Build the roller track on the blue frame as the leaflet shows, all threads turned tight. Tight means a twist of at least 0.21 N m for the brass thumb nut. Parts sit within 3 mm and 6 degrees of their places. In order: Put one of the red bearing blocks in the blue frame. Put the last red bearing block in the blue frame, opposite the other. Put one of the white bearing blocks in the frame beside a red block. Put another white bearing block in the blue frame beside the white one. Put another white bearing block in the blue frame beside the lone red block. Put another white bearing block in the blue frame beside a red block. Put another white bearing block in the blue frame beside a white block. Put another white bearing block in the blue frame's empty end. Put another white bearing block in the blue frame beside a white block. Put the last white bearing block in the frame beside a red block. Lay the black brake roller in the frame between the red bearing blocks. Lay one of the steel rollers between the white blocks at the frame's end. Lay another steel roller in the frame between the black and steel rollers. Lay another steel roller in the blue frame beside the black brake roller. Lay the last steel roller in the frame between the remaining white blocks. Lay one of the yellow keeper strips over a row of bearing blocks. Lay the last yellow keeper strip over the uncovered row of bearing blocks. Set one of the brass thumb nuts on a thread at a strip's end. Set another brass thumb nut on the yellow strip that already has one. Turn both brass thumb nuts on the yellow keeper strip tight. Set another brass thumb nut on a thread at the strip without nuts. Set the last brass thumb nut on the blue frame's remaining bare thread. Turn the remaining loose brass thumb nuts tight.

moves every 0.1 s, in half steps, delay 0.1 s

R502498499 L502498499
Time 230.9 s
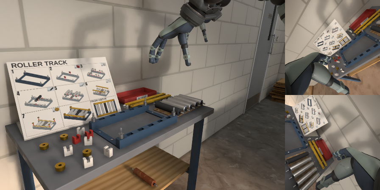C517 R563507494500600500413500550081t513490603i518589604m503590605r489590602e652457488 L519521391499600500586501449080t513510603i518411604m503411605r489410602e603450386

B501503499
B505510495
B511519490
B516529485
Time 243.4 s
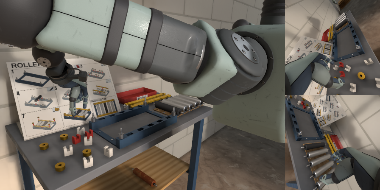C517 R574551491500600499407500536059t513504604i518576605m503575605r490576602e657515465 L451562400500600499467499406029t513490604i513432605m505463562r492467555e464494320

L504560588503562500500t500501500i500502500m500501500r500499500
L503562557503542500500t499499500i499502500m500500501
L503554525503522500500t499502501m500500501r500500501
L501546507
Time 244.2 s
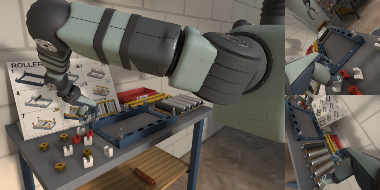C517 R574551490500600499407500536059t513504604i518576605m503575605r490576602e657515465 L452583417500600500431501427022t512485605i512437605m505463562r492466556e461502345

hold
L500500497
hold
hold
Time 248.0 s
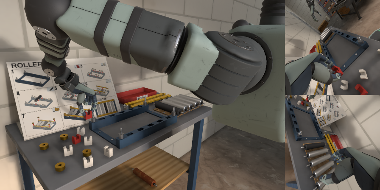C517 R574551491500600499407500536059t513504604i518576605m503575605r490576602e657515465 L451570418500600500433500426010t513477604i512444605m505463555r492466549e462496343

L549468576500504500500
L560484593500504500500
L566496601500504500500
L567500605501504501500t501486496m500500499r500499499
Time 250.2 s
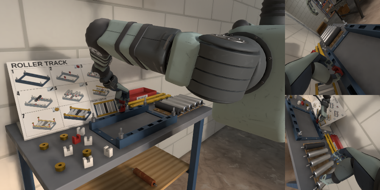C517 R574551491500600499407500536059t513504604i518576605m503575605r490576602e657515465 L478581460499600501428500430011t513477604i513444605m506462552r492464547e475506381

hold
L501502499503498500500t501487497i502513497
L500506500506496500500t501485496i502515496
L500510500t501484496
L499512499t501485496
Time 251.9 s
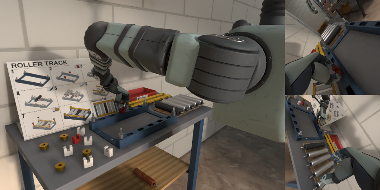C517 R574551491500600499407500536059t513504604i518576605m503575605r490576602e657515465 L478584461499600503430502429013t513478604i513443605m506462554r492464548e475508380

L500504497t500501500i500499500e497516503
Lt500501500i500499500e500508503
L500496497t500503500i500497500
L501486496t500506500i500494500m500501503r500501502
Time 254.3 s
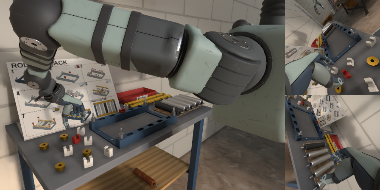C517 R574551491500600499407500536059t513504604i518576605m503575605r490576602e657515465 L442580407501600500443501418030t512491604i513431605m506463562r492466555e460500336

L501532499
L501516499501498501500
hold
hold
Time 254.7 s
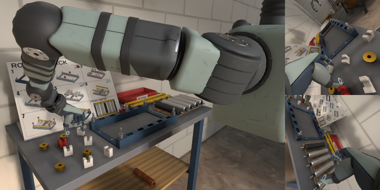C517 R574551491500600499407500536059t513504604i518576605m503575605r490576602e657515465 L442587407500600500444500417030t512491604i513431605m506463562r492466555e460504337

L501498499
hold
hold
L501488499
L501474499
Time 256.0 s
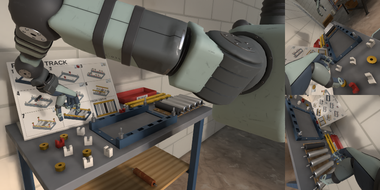C517 R574551491500600499407500536059t513504604i518576605m503575605r490576602e657515465 L437569404501600500443501418030t512491604i513431605m506463562r492466555e462496335

L469522480499502501500
L469546480
L477566486
L489574492
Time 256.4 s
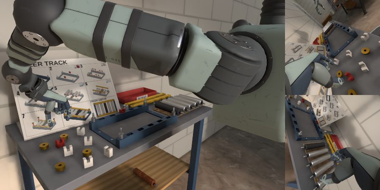C517 R574551491500600499407500536059t513504604i518576605m503575605r490576602e657515465 L431575401500600500442500418030t512491604i513431605m506463562r492466555e461498337

L497562494500500500500
L500538497
L501516499
hold
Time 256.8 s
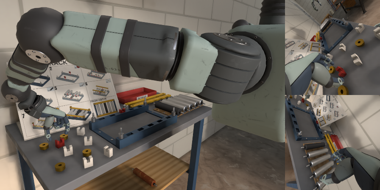C517 R574551491500600499407500536059t513504604i518576605m503575605r490576602e657515465 L430587400500600499442500418030t512491604i513431605m506463562r492466555e459506340

hold
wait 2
L503508497t500496500i500503500
L504516499501500501500t500493500i500507500
L504520499t500490500i500510500
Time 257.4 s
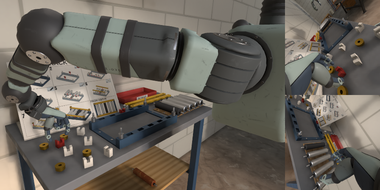C517 R574551491500600499407500536059t513504604i518576605m503575605r490576602e657515465 L430588400500600499442500418028t513489604i513432605m506463562r492466555e459507339

L501518499t500495500i500506500
L501512499t500495499i500505499r500500499
Lt500501500i500501500r500501500
Lt500498500i500504500r500501500
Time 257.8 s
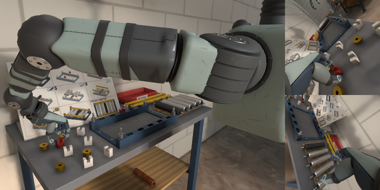C517 R574551491500600499407500536059t513504604i518576605m503575605r490576602e657515465 L430592400500600500442500418016t513481604i513441605m506463562r492466555e459509340

Lt500497500r500500501
Lt500496500
Lt500499500
Lt501493499i501508498m500500499r500500498
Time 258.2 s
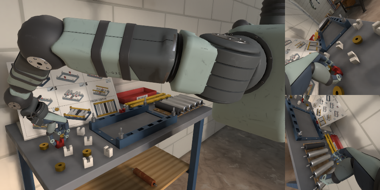C517 R574551491500600499407500536059t513504604i518576605m503575605r490576602e657515465 L430592400500600500442500418014t513480604i513443605m506463562r492466556e459509340

L500496497t501487497i502515496m500500497
L501486499t501484496i502517495r500500497
L501470499i502515495m500500497
L501446499t501483495i502515495m500500497r500500498
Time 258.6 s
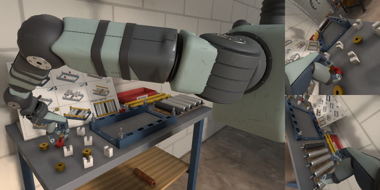C517 R574551491500600499407500536059t513504604i518576605m503575605r490576602e657515465 L430591400500600500442500418012t513479604i513446605m506463560r492466554e459508340

L504422499t501485496i502513496r500500498
L517406503500502500500t501487497i502512497m500500497r500500498e510452484
L535404510t501489497i502510497r500500498
L565428522500504500500t501490498i502509498m500500497r500500498
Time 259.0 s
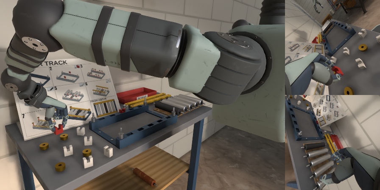C517 R574551491500600499407500536059t513504604i518576605m503575605r490576602e657515465 L431576401500600500442500419012t513479604i513445605m506463557r492466551e461499336

L592458532500506500500t501492498i501508498r500500498
L611482539500506500500t501494499i501507499m500499498r500499498
L618492540500506500500i500506498
L619498541501508499500t500495499i500505498m500500501e499502507
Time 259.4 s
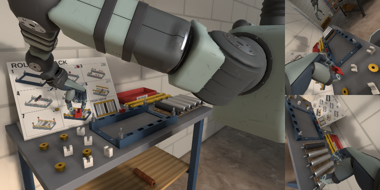C517 R574551491500600499407500536059t513504604i518576605m503575605r490576602e657515465 L449566407499600500439500421012t513479604i513445606m506463554r492466549e463493332

L621498543501508499500t500496500i500504499m500500502r500499501e499502521
L619500541500508500500t500496499m500501503r500500502e500498531
L621500540500508500500t500492498i501508498e502496541
L621498540501506499500m499500500r500500499
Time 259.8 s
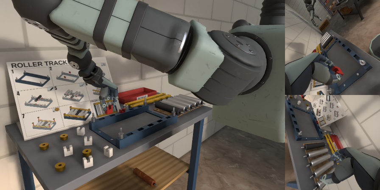C517 R574551491500600499407500536059t513504604i518576605m503575605r490576602e657515465 L477566418499600500434499425013t513479605i512444605m506463556r492465550e463492337

L618500540501506499500i501508498m500499499
L613510539500508500500
L604520534500506500500t501490498i502510498m500499498r500499499
L574534525501504499500
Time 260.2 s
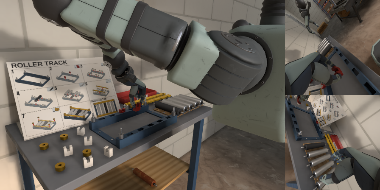C517 R574551491500600499407500536059t513504604i518576605m503575605r490576602e657515465 L501567427499600500430499428012t512479604i512445605m506462555r492465548e466490351

L540544511r500499499
L516548501t501492499i501509498m500500499
L503544497t501494499i500507498e496534518
L500538497t501495499i500505498m500501501r500501501e494530511
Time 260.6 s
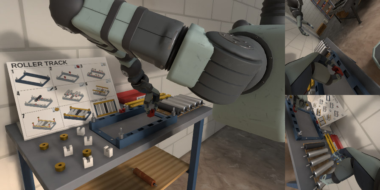C517 R574551491500600499407500536059t513504604i518576605m503575605r490576602e657515465 L509576430500600500430500429013t512479604i513445606m505462553r492464547e465496357

L500530497t500496499i500504499m500501503r500501502e496522507
L500516497t500497499i500503499m500501504r500501503
Lt500496499r500501503
Lt501495499i501505499m500500502
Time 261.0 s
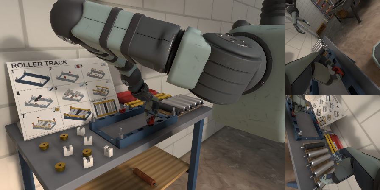C517 R574551491500600499407500536059t513504604i518576605m503575605r490576602e657515465 L509581430500600500430500429013t513480604i512444605m505463556r492465549e465498358

Lt500491498i501508498
Lt501488497i502511497m500499498r500499498
Li502512497m500500498r500500498
Lt501489498m500500498
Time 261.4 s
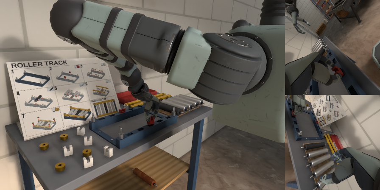C517 R574551491500600499407500536059t513504604i518576605m503575605r490576602e657515465 L509581430500600501430500429012t513479604i513445605m505463556r492465550e465498358

Lm500500498r500499498
Lt501490498i501510497r500499498
Lt501492498i501508498m500499498
L501500499t500495499i500505499m500499500
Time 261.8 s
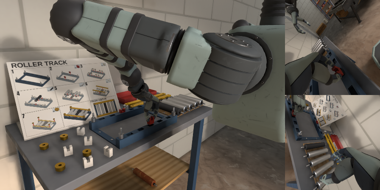C517 R574551491500600499407500536059t513504604i518576605m503575605r490576602e657515465 L509581430500600501430500429012t513479604i513445605m506463554r492464548e465498358

L501506499503500500500t500496499i500504499m500500501r500500501
L501512499504500499500t500496499i500503499m500501503r500501503
L500514497t500497499m500501504
L500512497t500497500r500501503
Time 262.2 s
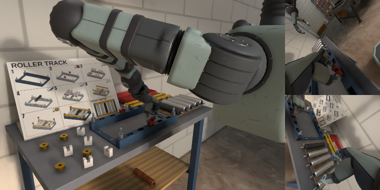C517 R574551491500600499407500536059t513504604i518576605m503575605r490576602e657515465 L510583430500600502430502429013t513479604i512444605m506463555r492465549e465499358

Lt500493499i501507499
L501502499t501489498i502511498m500499500r499500500
Lt501487497i502512497m500500498r500499498
Lt501491498i501509497
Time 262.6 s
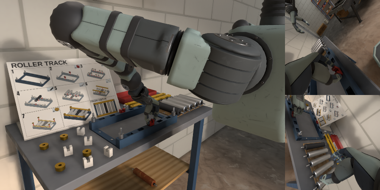C517 R574551491500600499407500536059t513504604i518576605m503575605r490576602e657515465 L510584430500600502430502429012t512479604i513445606m506463557r491465550e464501359

Lt501493498i501507498m500500498r500499498
Lt501495499i501505499
L500498497t500496499i500504499m500500501r500500501
Lr500501502
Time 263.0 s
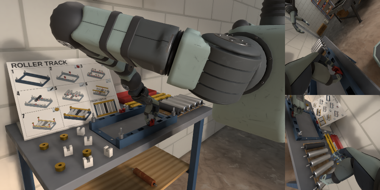C517 R574551491500600499407500536059t513504604i518576605m503575605r490576602e657515465 L510584430500600502430502429013t513480604i513445606m506463555r491464549e464501359

L500500497t500497499i500503499r500501501
L500504497t500499500i500501500m500500499r500500499
L500508497t501500500i501500500
L500508497t500501500i500499500r500499499
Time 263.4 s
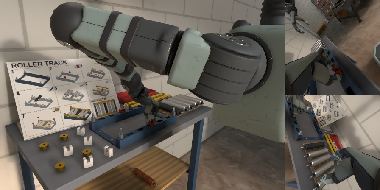C517 R574551491500600499407500536059t513504604i518576605m503575605r490576602e657515465 L510585430500600502430502429014t512480604i512444606m506463556r491465549e464501359

hold
Lt500501500i500499500
L500496497t500503500i500497500
L500486497t500506500i500492500m500500502r500501502
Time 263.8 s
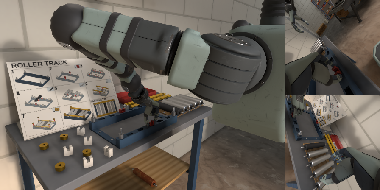C517 R574551491500600499407500536059t513504604i518576605m503575605r490576602e657515465 L510586430500600502430502429015t513481604i513443606m506463555r491464549e464502359

L500474497t500509500i500490500m500500505r500501504
L500462497t500508500i500490500r500502505
L500454497t500505500i500494500m500500505r500501504
L494448497500496500500t500502500r500501503
